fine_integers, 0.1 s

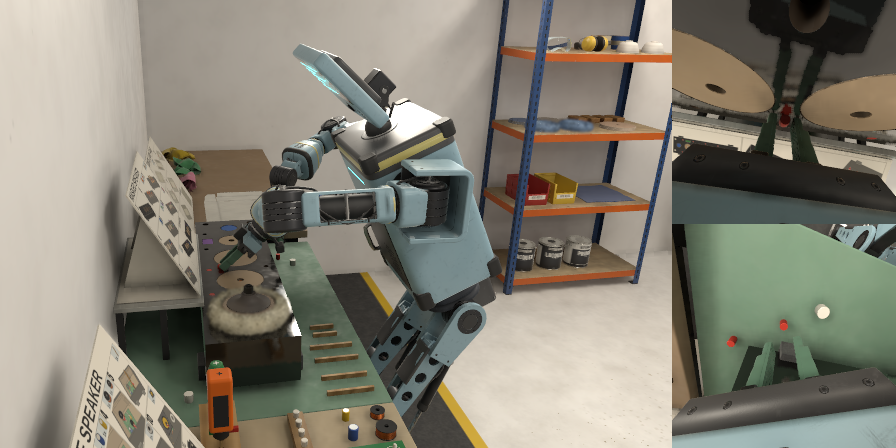R 316 -383 78, 11 8 -99, -50 87 1, 27. L 508 -42 146, 70 -7 -71, 9 100 0, 20. Base. Camera 592 1536 835, -23 -91 -34, -97 23 3
31570,-38269,7823,-7787,29101,677,2700,50793,-4191,14622,1084,23528,-473,2029,0,0,0

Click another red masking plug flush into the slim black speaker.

31590,-38275,7838,-7786,29100,677,2700,50791,-4188,14625,1085,23535,-472,0,-7,-3,0
